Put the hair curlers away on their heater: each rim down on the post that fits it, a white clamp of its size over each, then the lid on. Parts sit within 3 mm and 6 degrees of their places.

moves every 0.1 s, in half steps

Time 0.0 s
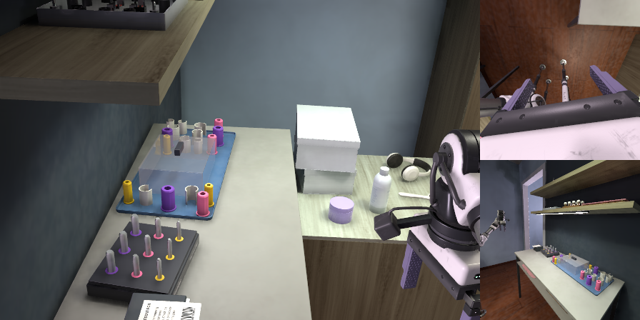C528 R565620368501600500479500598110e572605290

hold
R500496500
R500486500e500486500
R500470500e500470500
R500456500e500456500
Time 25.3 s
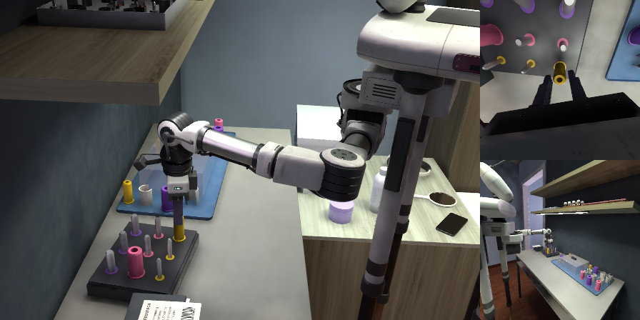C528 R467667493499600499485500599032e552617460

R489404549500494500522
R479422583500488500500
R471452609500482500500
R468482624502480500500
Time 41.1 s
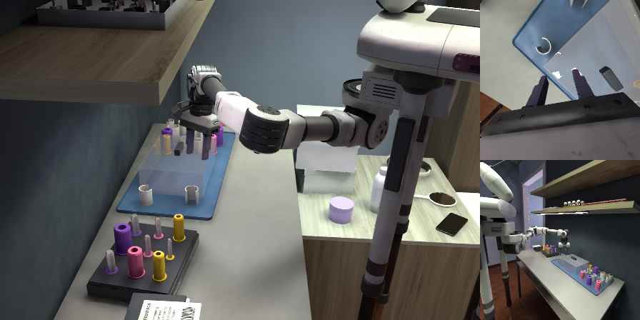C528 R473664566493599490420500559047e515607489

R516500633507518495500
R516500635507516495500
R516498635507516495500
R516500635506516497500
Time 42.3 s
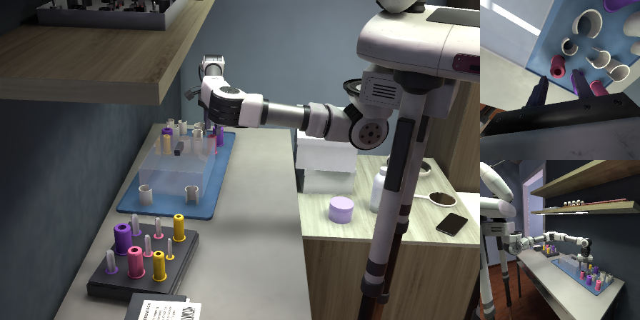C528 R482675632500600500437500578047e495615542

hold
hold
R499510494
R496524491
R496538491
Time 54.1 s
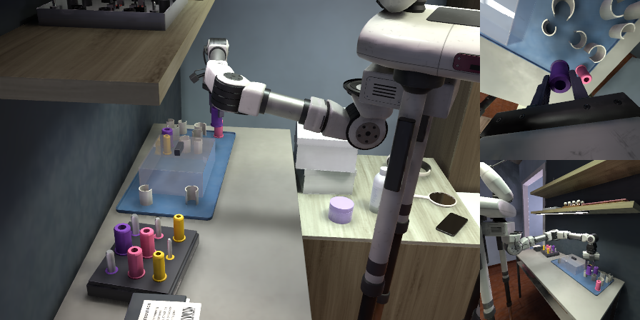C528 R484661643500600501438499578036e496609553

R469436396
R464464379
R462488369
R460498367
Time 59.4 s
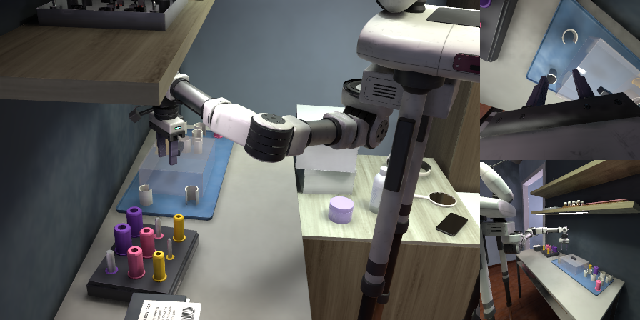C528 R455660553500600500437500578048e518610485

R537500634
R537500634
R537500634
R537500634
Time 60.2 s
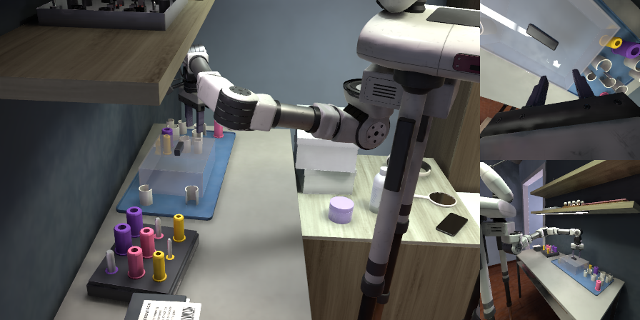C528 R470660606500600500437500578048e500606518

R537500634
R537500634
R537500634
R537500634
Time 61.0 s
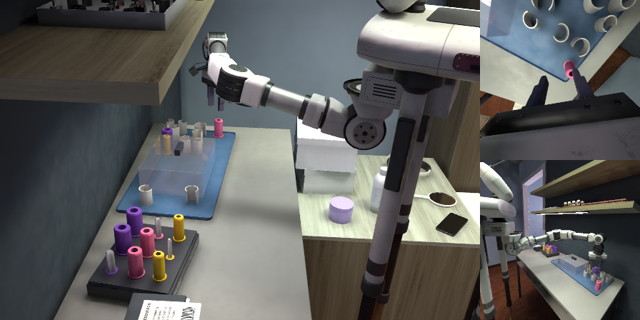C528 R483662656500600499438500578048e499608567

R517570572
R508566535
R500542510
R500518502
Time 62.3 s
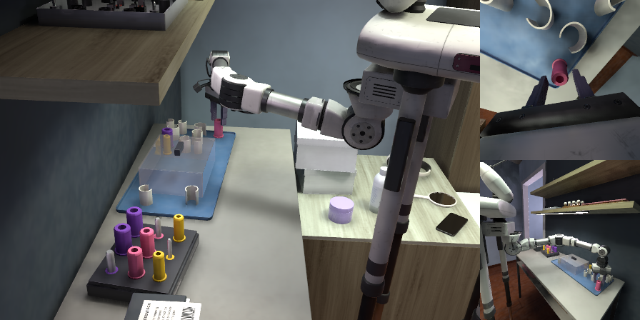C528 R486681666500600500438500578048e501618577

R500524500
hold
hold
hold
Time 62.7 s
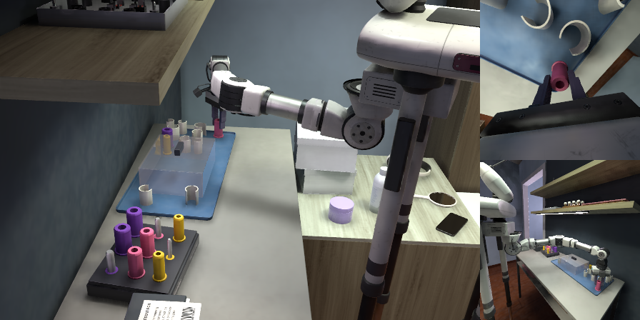C528 R486685666500600500438500578031e500619577

hold
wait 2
R500470500500500500490
R499436496
R497398486
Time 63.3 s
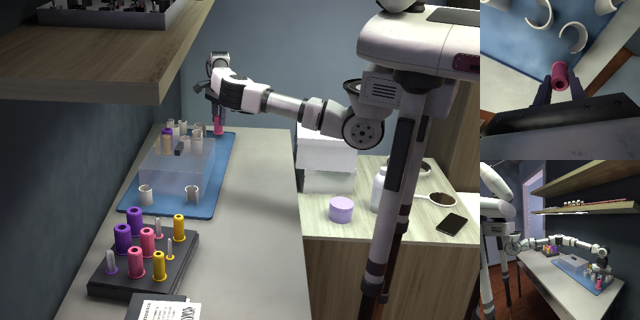C528 R486679665500600500438500578031e501616576

R495380472
R490382445
R487400417
R480436390
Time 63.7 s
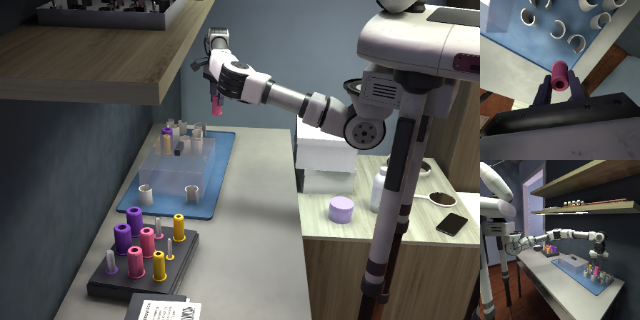C528 R484657656499600501438499578030e500605566

R477466372e484484377
R475490362e488500366
R475498360
R475502360
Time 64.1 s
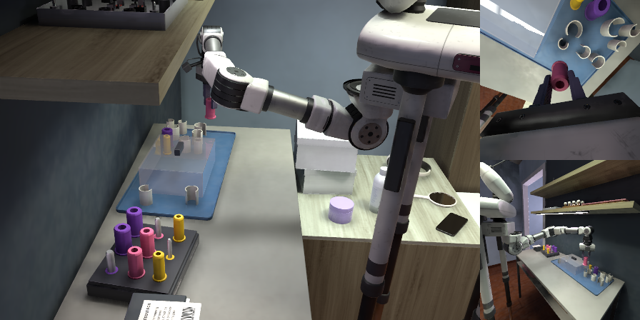C528 R479652630499600501438499578030e497603541

R475502360
R475504360
R475504360
R477502360
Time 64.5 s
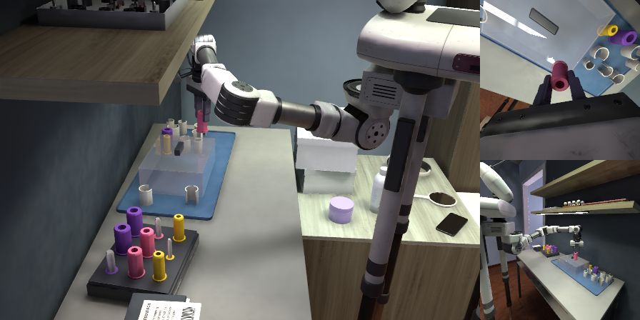C528 R474652602500600501438499578030e501604516

R477500360498500500500
R475500362
R475502362
R475502362
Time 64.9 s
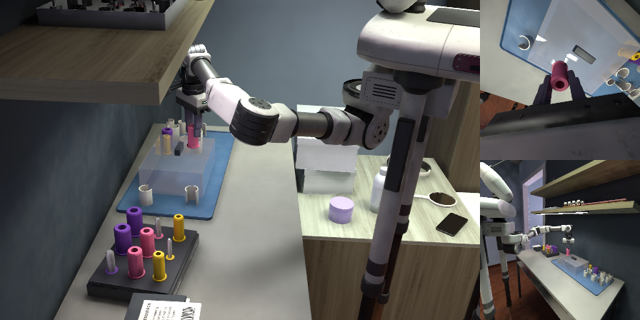C528 R470652578499600501438499578030e511606495

R475500362
R475498362
R475500362
R475500362
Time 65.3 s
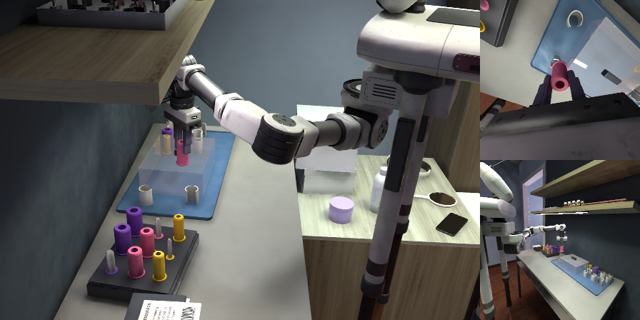C528 R464652547500600501438499578030e523609480

R477500362
R477500362e556486459
R475500364e553474468
R475502362498500500500
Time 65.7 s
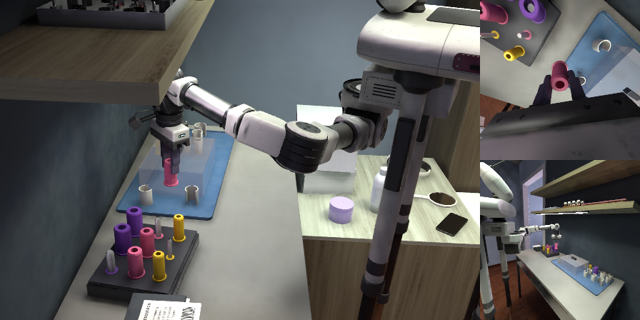C528 R460652523500600501438499578030e535607471

R476506368
R480512392
R486518423
R493514461
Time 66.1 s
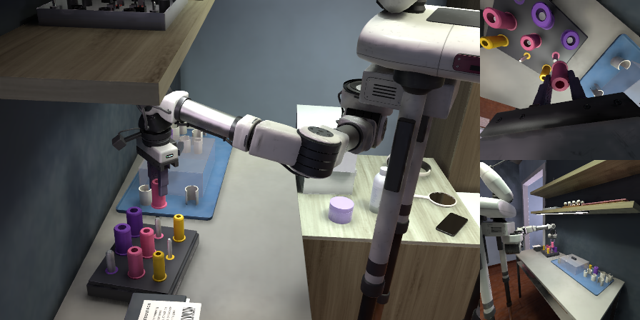C528 R455654497500600501438499578030e540609467

R497506486
hold
hold
R498514500
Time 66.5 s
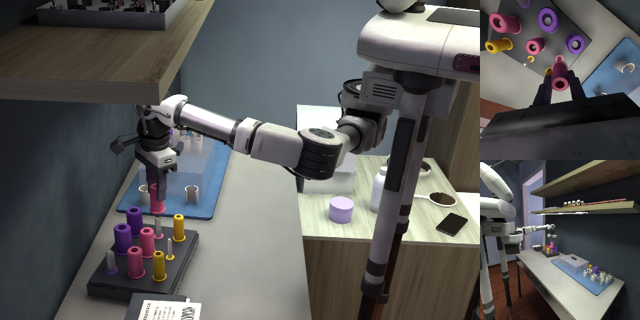C528 R455655495499600500438500578030e540609467

R498528500
R498538500
R498538500
R500546500
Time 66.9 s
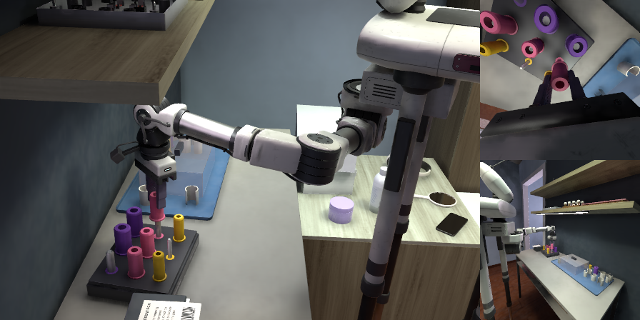C528 R455662495500600500438500578030e540613466

R500552500
R500554500500500500500
R500550500500500500510
R500534500500500500508
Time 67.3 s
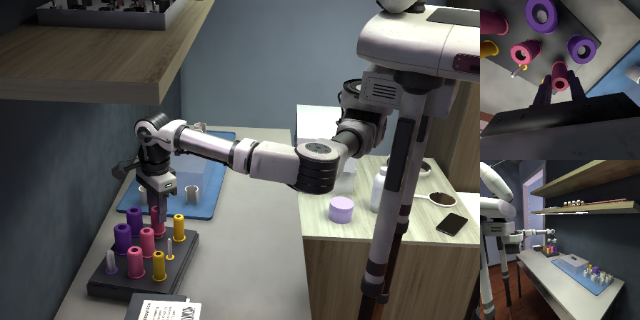C528 R455672495500600500438500578030e540618466

R500520500
hold
hold
hold
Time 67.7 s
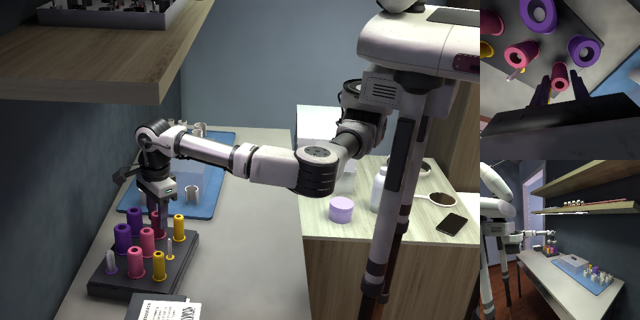C528 R455674495500600500438500578038e540619466

hold
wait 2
R500472500
R501444504
R497426529500498500500
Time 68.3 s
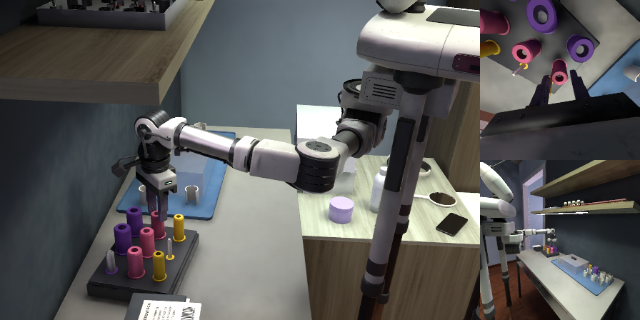C528 R455669496500600500438500578038e540616466

R495432560500496500503
R489454596500494500500
R489478616500490500500
R489496628500488500500
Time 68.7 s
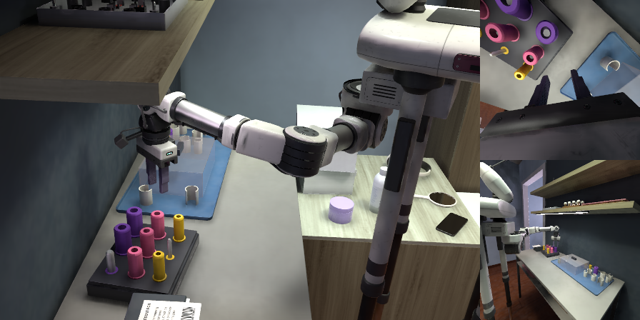C528 R453659515500600500433500575041e533610471

R487500630500488500500
R487500630500486500500
R487500630502486500500
R487500630502486500500
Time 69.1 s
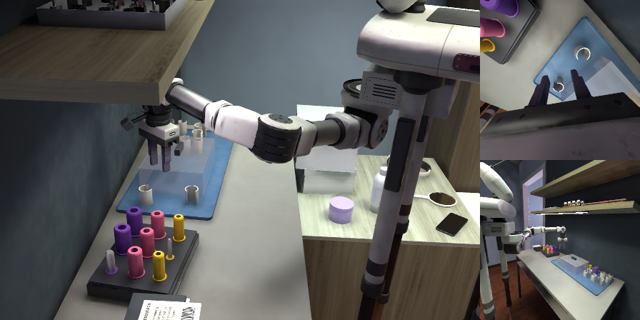C528 R450659541500600500427500568041e521609482

R487500630502484500500
R487500630500484500500
R489500628500484500500
R487500628502484502500
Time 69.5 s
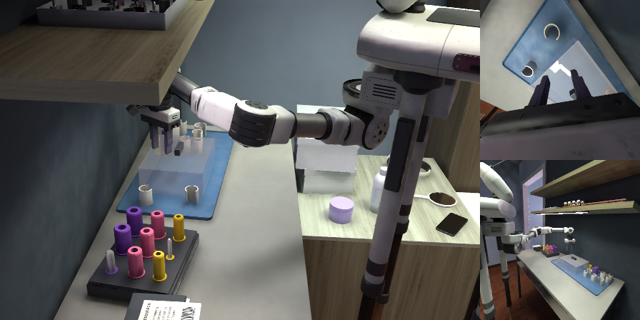C528 R448659567501600499419501559041e509607498

R487500628502484502500
R487500630500484500500
R489498630500484500500
R489498630502486502500
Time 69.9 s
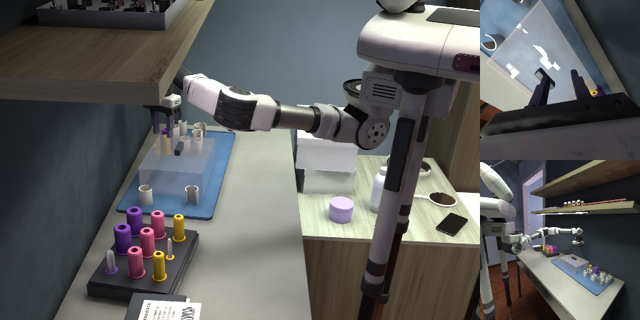C528 R445659593501600500413501550041e500607518

R487500628502486502500
R487508628500486500500
R488518626500486500500
R489542616500488502500
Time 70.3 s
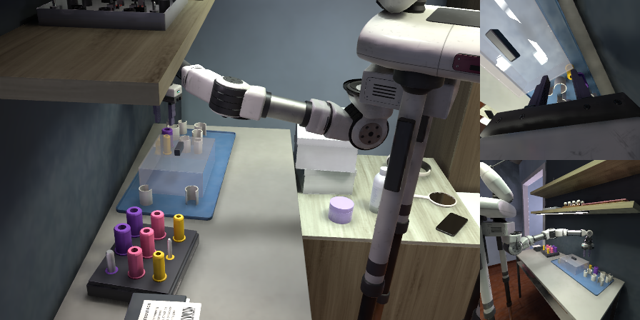C528 R443661618501600500409501541041e496608543

R489564597502490502500
R491574563500492502500
R495566529
R497540507500498502500
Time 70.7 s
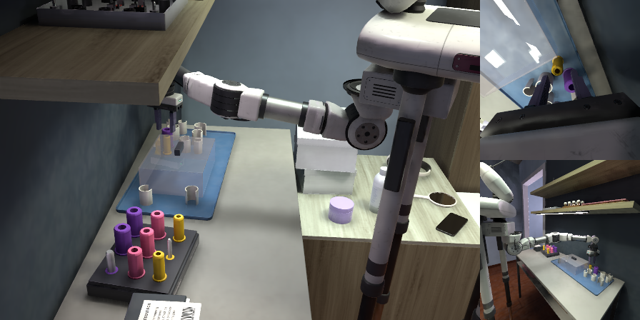C528 R442675630500600499407500537041e496615557

hold
hold
hold
R503506491
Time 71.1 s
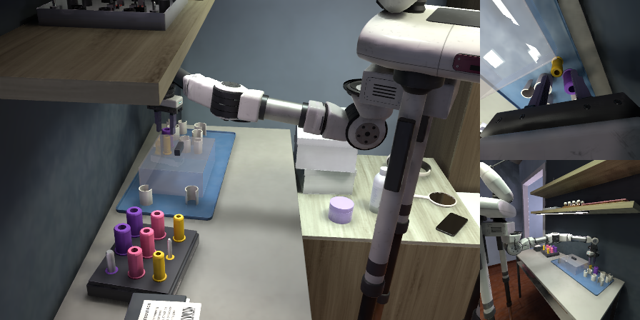C528 R442675630500600500407500537041e496616557

R504516487
R504536487
R501548494500500500474
R500544500
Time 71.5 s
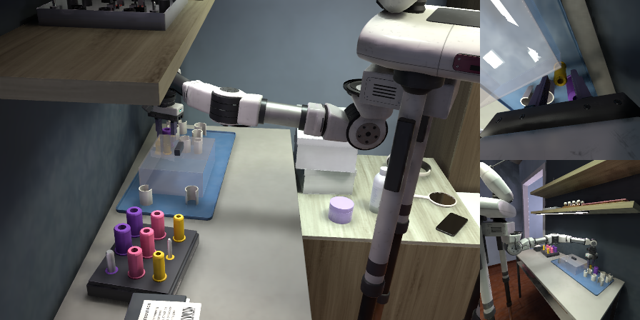C528 R443683628500600500407500537041e495619554

R498526500
R500510500
hold
hold
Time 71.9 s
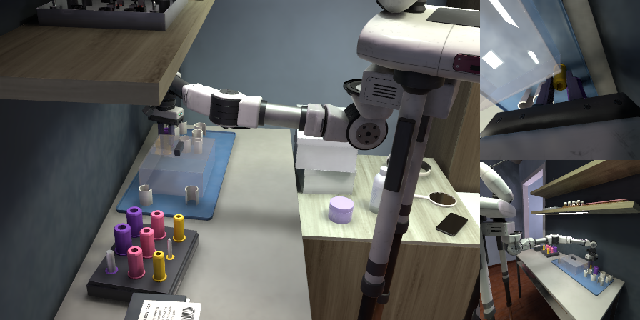C528 R443685628500600500407500537023e495621554

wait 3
R500474500
R500442500
R500402500500500500490
R502382498
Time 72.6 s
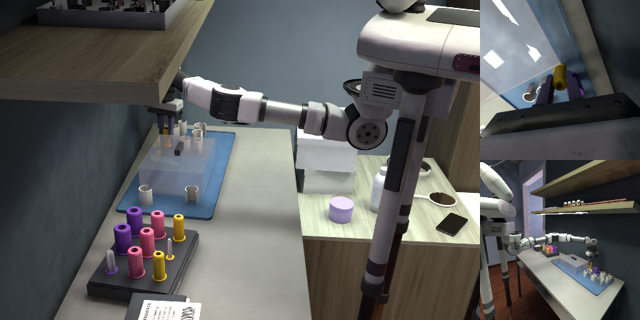C528 R442675628500600500407500537023e495616554

R503376483
R507386460500504500500
R510416423500506500500
R515446394500508500500
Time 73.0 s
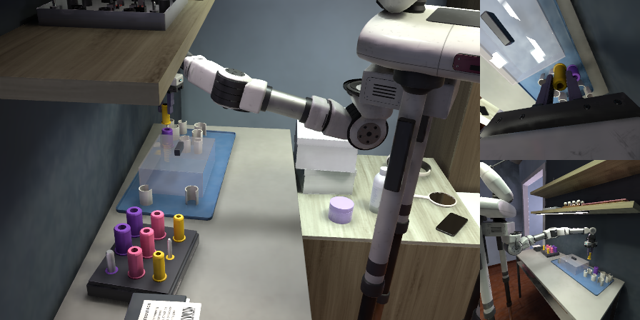C528 R444652620499600500408499539023e497604547

R518476375500510498500
R519492370500512498500
R519502369500512498500
R519506369500512498500
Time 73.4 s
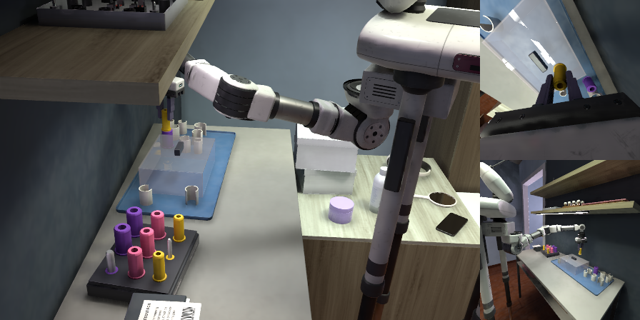C528 R447649595499600500411499546023e500602522

R519506369500514498500
R519504369498514500500
R519504369498514500500
R519504369498514498500
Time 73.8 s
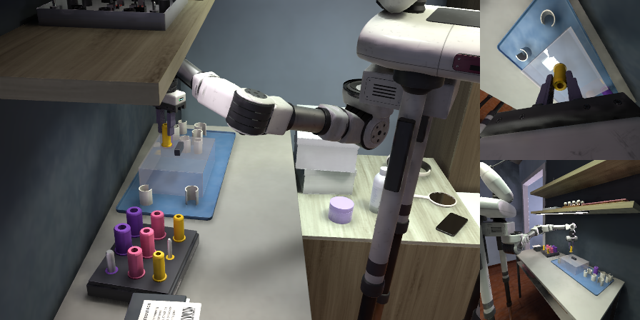C528 R451650569499600500416499554023e509602500

R519506369500516498500
R517504371500516500500
R519502370500514500500
R519502370498514498500
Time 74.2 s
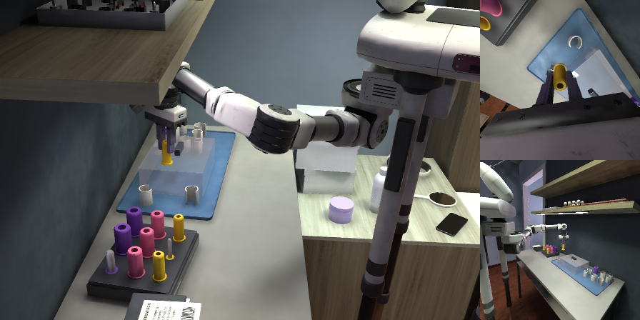C528 R455651543499600501422499562023e522605483

R519504370498514498500
R519504370500514500500
R519504370500514500500
R519502370500514500500
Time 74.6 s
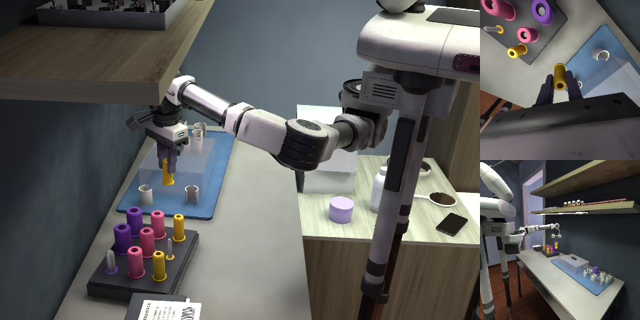C528 R459651517499600501428499570023e535607471

R517502371498512498500
R519504370498510500500
R519506370498510500500
R518508375500510500500
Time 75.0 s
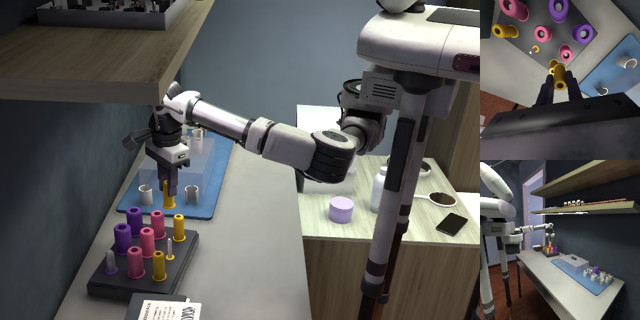C528 R462652491499600500434499575023e547610463

R514514398500508498500
R509520427
R505516462498502500500
hold
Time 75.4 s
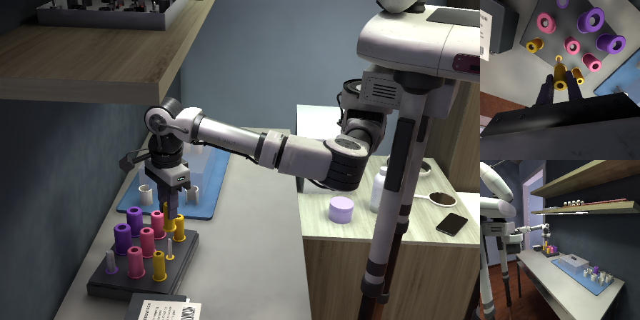C528 R464655475500600501437500578023e552612461

hold
hold
hold
R498514500
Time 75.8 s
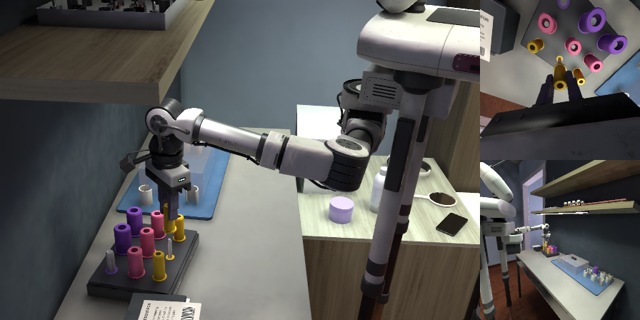C528 R465655475500600500438500578023e553612461

R496528499
R496538499
R498538498
R500546500
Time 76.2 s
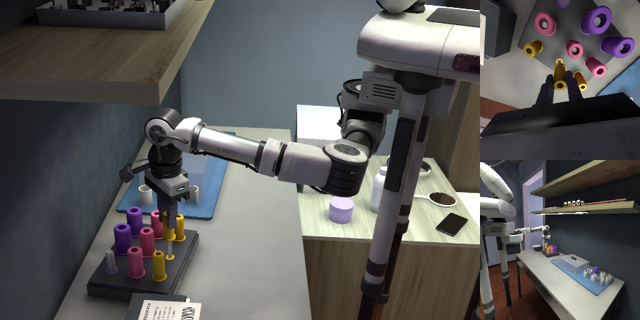C528 R464661475500600500438500578023e552615460

R500554500
R500554500
R500548500502500500510
R500532500500500500508
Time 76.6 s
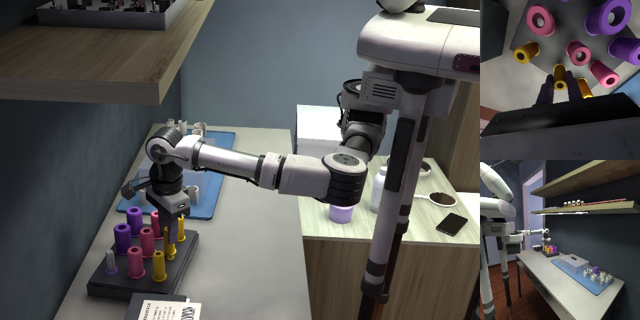C528 R464672475500600500437500578023e553620459

R500520500
R500508500500500500500
hold
hold
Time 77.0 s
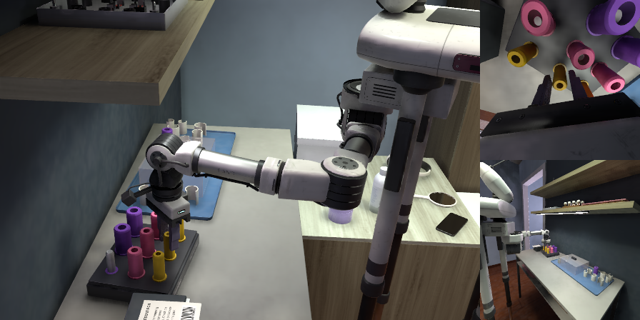C528 R464675475500600500437500578031e553622459

hold
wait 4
R500472500e498494500
R499440504
R496412523
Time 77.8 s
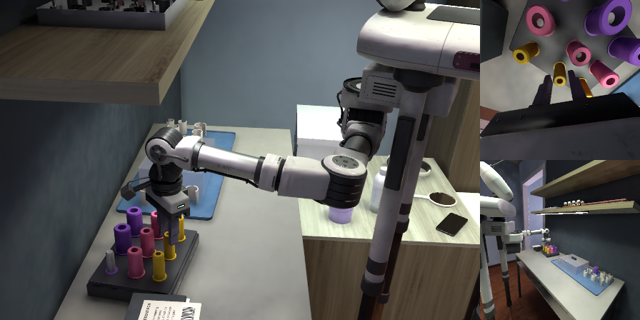C528 R464669475500600500437500578031e553620460

R494406548498502500522
R489424583498504502500
R486452610496504503500
R482480625496502503500
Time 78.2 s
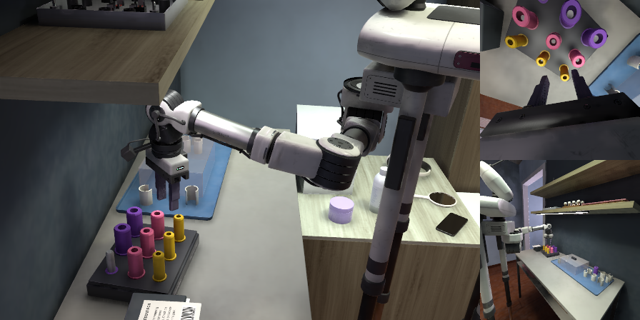C528 R462654490499600499439500579051e547612463

R481492630497502505500
R481500630499504504500
R483500629499504504500
R483500629497504505500
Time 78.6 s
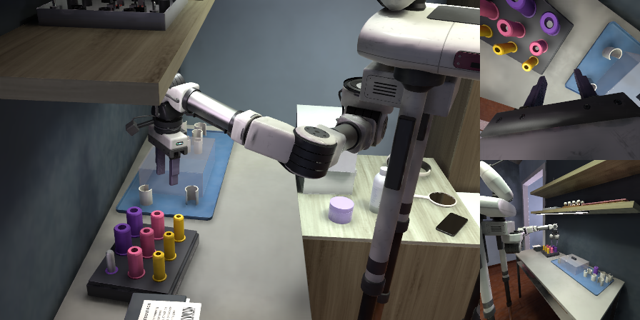C528 R458653515496600497441500580053e536609469

R483500629497504507500
R481500630497504507500
R481500630497504507500
R481500630497504507500
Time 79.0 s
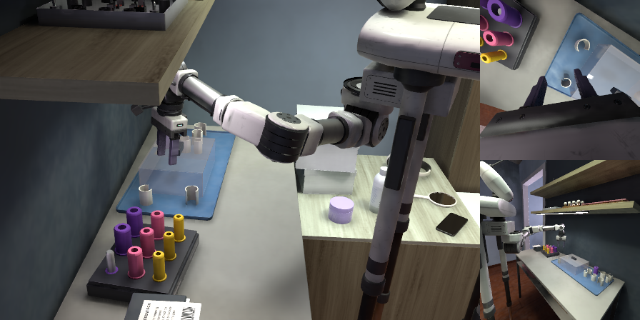C528 R455653541492599494443500582053e523606481

R481500630497504507500
R481498630497504507500
R483498629497504507500
R483500629497504507500
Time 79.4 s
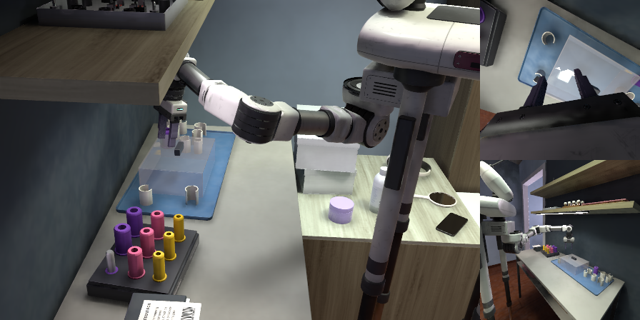C528 R451653567487599492445500583053e510604498

R483500629497506507500
R481498630497506507500
R481498630497504507500
R481500630497504507500
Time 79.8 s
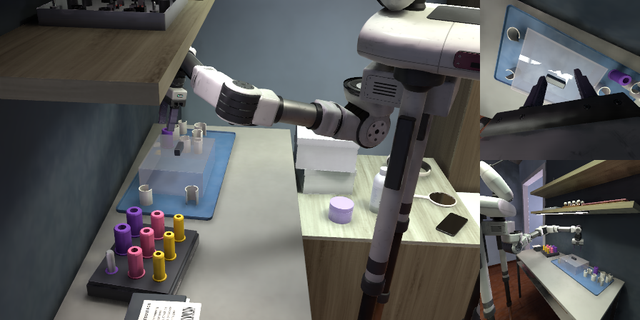C528 R447653593483598490447500585053e500602520

R483500629497504507500
R483500629497504507500e485510629
R483504629497504507500
R482518625497504505500
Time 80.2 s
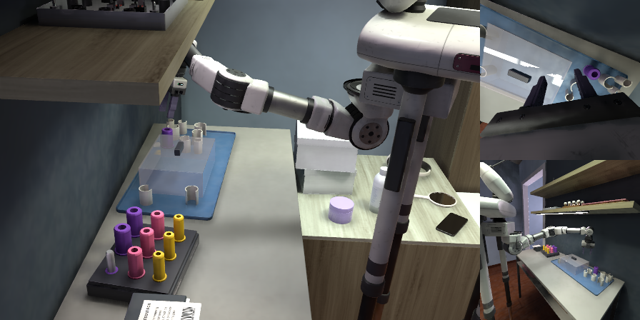C528 R444653619479597487450500586053e497604546

R481536619499504506500
R485570596499504506500
R487594572
R491596540499502504500
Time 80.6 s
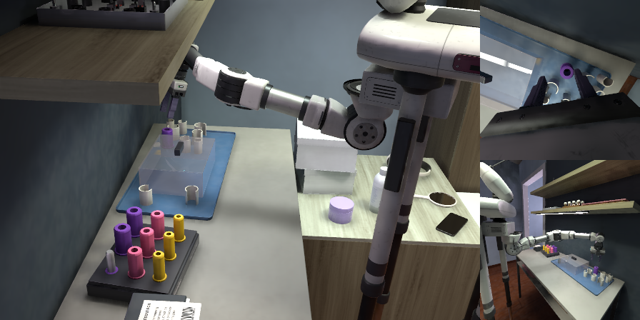C528 R441665639476596486452500588053e499611567

R495576517
R496542501
R498516498
hold
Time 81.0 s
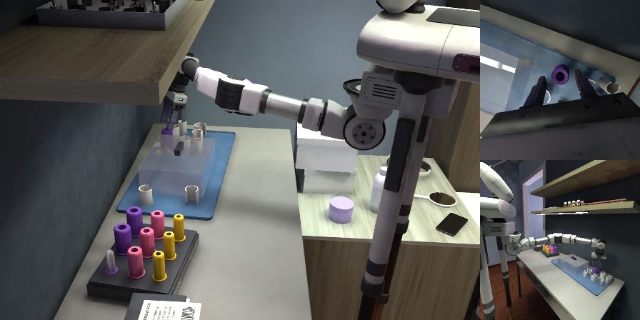C528 R441675641474596486452500588053e498616570

hold
hold
R498510498
R498522498
R498538498
